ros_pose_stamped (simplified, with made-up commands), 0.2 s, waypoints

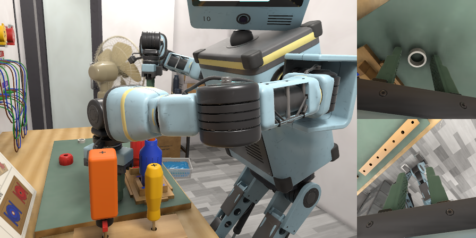R 313 -296 212, 0 0 -100, -47 -89 0, 31. L 527 110 32, 0 1 -100, 76 -65 -1, 46. Base. Camera 593 705 383, -37 -90 -25, -93 37 5
right_pose: {position: {x: 0.3125, y: -0.2957, z: 0.2122}, orientation: {x: 0.971, y: -0.240, z: -0.002, w: 0.001}}
right_gripper: {position: 0.0307}
left_pose: {position: {x: 0.5272, y: 0.1101, z: 0.0318}, orientation: {x: -0.907, y: -0.420, z: 0.000, w: 0.003}}
left_gripper: {position: 0.0463}
base: {forward: 0.0000, left: 0.0000, turn_left: 0.000}

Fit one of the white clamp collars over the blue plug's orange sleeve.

right_pose: {position: {x: 0.3126, y: -0.2958, z: 0.2124}, orientation: {x: 0.971, y: -0.239, z: -0.002, w: 0.001}}
left_pose: {position: {x: 0.5271, y: 0.1099, z: 0.0320}, orientation: {x: -0.907, y: -0.420, z: 0.000, w: 0.003}}
left_gripper: {position: 0.0223}
